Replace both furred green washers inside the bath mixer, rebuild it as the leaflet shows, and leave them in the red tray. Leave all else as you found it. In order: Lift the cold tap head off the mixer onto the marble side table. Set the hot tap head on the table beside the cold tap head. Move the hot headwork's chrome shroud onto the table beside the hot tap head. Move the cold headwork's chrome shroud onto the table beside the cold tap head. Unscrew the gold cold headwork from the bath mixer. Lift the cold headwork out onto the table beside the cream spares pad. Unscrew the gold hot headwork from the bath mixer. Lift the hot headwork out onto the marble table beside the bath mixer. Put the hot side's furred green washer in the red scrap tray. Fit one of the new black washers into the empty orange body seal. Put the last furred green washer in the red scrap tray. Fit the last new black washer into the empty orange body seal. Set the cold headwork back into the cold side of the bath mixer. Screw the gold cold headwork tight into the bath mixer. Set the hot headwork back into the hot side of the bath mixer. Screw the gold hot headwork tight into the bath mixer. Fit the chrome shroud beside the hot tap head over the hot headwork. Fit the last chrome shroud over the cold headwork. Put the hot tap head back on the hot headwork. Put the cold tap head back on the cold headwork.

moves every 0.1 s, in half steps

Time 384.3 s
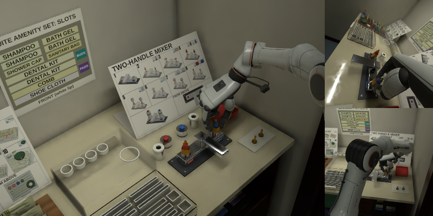C540 R535719485500600502408501461009t522545676i522587678m509564589r486561580l469559572e589619408

R502498500496432500500t500499500i500501500
R500498500496458498500
Rt499498500i500501500
R500498500496518498500t499498500i500501500
R502498500498546500500t499496500i500504500m500500501r500500501l500500501
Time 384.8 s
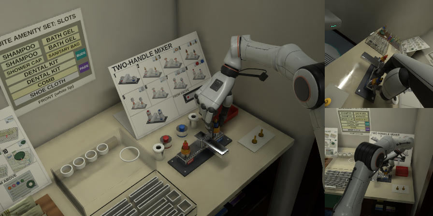C540 R535719485500600500422500438013t522543676i522590678m509564589r486561580l469559572e586625415

R502498500500572500500t500494500i500506500m500500503r500498506l500500504
R502496498500590500500m500498510r500498505l500498504
R502496498502598500500m500499506r500498509l501497508
R502496498504598502500m499499509l501499505
R502496496504590502500m499500508r500499506l500501504
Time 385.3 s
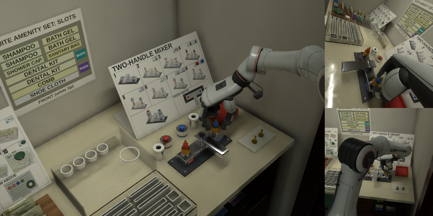C540 R535719486501600498401501513021t522537676i522596678m509562598r486558590l469556581e592612397

R502496496504574500500r500500503l500500502
R502494498504562500500r500499502
R502496498504556500500i499500500l501499501
R502498498504552500500m500500501r500500501l501499501
R500498498504542500500l501499501
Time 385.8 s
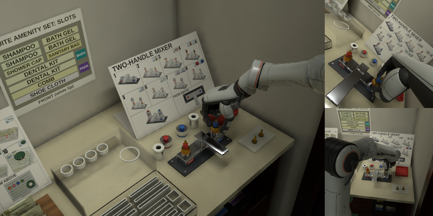C540 R536719486500600498426501567022t522537676i522597678m509562605r486557593l469556583e594606382

R500496498504532498500l501499501
R500496498502530498500
R500498498502530500500
R500498500502530500500
R500498498500528498500
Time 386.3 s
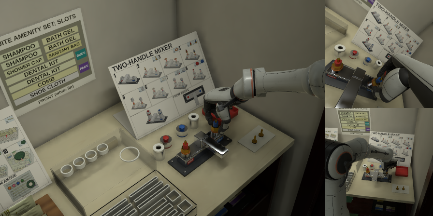C540 R536719486499600500449500586022t522537676i521597678m509562605r486557594l470555584e594605377

R500498498500530498500
R500498498502530498500
R502498498502530498500
R502498500502532498500
R502498500500532498500
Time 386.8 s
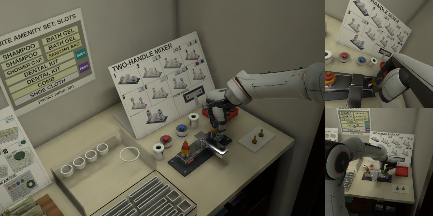C540 R536719485500600500476500597022t522537676i521597678m509562605r486557594l470555584e593605375

R500498500500532498500
R500500500500530498500
R502500500500538498500
R502500498502558498500
R500498500502576498500
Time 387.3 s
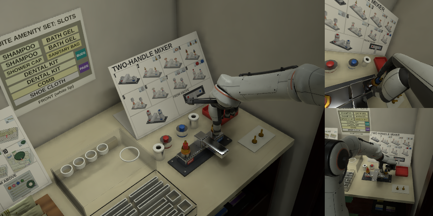C540 R536719485499600500514500599022t522537676i521597678m509562605r486557594l470555584e589606377

R500498500500586498500
R500500500500592496500
R500502498498594496500
R500502498498598496500
R502502498498600498500t500502501i500496500
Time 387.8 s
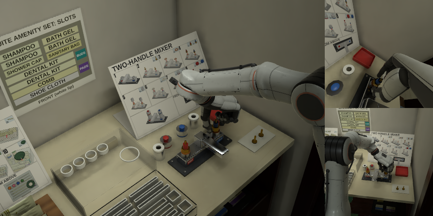C540 R536718486499600501585500553022t522537676i521597678m509562605r486557594l470555584e574614391

R502502498498602498500t500502500i500496499
R500502498496600498500t500501500i501497500
R500502498496584500500t500505500i501495500
R500502498496564500500i500496500
R502502498496536500500t500504500i500495500
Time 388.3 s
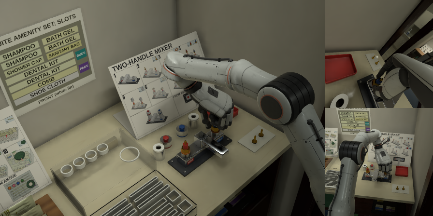C540 R535718485500600501596500474013t522542677i523590678m509562605r486557594l470555584e563630409

Rt499504500i500495500
R502500498t499504500i499498500
Rt500503499i500496499
Rt501511497i501489497m500500497r500500497l500501497
Rt502518494i503482494m500500495r500500496l501500496
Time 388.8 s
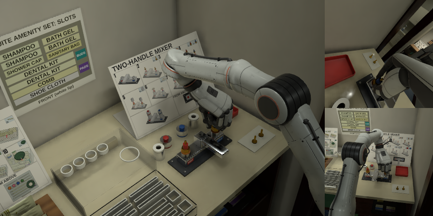C540 R536719485500600500595500469010t522544677i522588678m509562604r486557593l470556583e563631411

R502498498500496500500t501519494i503481493r500500496l501501496
R502498498500476500500t501520494i503480493m500500495r500500496l501501496
R502498500500450500500i503481494m500500496r500500496
R502496500500422502500m500500496r500501496l500501497
R502496500502404502500t502520494m500500496r500501496l500501497
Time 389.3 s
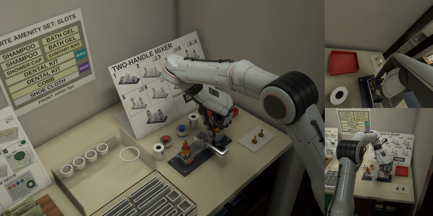C540 R536719486500600499600500503009t521545676i523586678m509563597r486557586l470557577e566624404

R502498498502398500500
R502498498502398500500m500500496r499501496l500501497
R502498498502402502500
R504498498502404502500m500501496r500501497l500501498
R504498498502408502500t503520494m500501497r500502498
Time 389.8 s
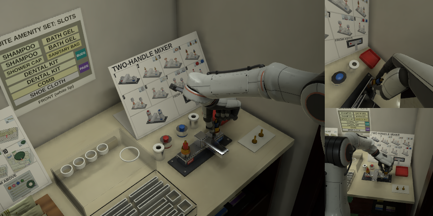C540 R535719486501600499556500583009t521544676i523586678m509563591r486558581l469559573e581610385

R504498498502416502500
R504498498500420502500
R504498498500434504500
R504498498502454504500
R504498498502466502500
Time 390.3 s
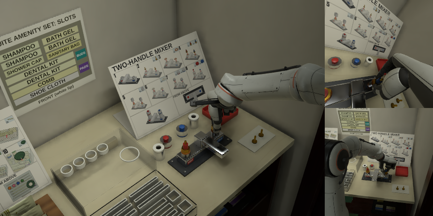C540 R535719486501600500493500600009t522545676i523586678m509564589r486560580l469559573e591605376

R504498498500468502500
R504498498498468502500
R504498498500470502500
R504498498500468502500
R504498498500468502500r499502499
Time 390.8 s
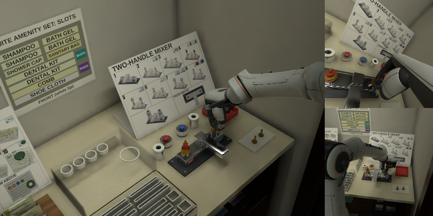C540 R535719485501600500463500593009t522545676i523587678m509564589r486560580l469559573e594605376

R504498500498470502500
R504498500498470502500
R504498500500470502500
R504498498500470502500
R504498500498470500500
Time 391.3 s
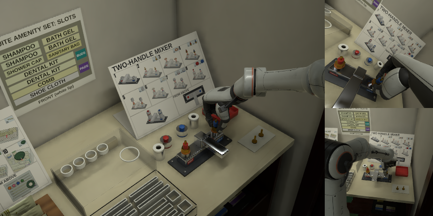C540 R535719485500600501439500579009t522545676i523587678m509564589r485561579l469559572e594606378

R502498500498470500500
R504498500498464502500
R504498500500452502500
R502498500500446502500
R502498500498444502500
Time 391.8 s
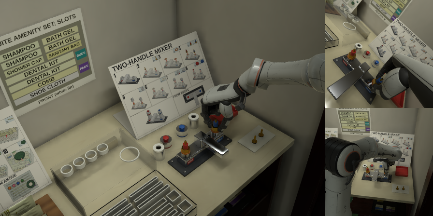C540 R535719485501600501413500550009t522545676i523587678m509564589r485561579l469559572e594607385

R504498500498434502500
R502498500498420500500
R502498500498410500500
R504498500496406500500
R504498500496404500500t501515496i502485495
